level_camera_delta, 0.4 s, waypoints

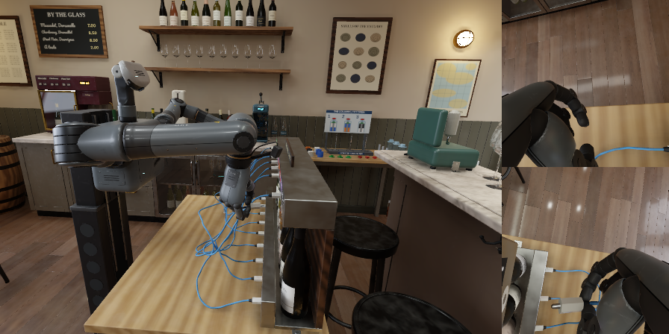R -2 305 650, 28 76 58, -47 64 -61, 0, tips 15 36 107, 24 53 109, 6 45 63, -14 42 57. L -63 452 1475, 32 80 -50, 36 -60 -72, 11, tips 17 -27 108, 26 -66 109, 6 -44 75, -13 -40 67. Base. Camera 636, 1 28 96, 100 -2 0

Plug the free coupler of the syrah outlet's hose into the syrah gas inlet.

R542507495502506501501t504512494i499488492m500500500r500500500 L501500500i500500500m500500500r500500500 B500500500
